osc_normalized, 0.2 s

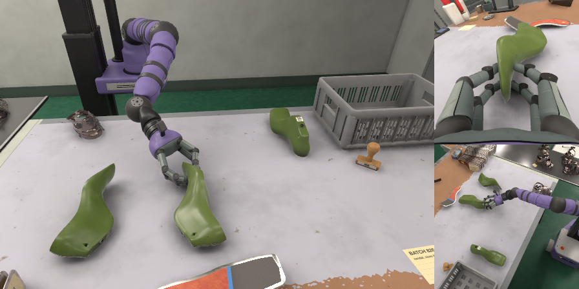R 281 -820 38, 54 -74 -41, -84 -50 -19, 20, tips 18 -17 146, 18 19 146, -18 12 146, -18 -14 146. Camera 298 -1403 528, 7 82 -56, 100 -9 0

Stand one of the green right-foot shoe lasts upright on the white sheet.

[-0.013, 0.047, 0.105, 0.001, 0.016, 0.008, 0.96, 0.000, 0.000, 0.000, 0.000, 0.000, 0.000, 0.000, 0.000, 0.000, 0.000, 0.000, 0.000]
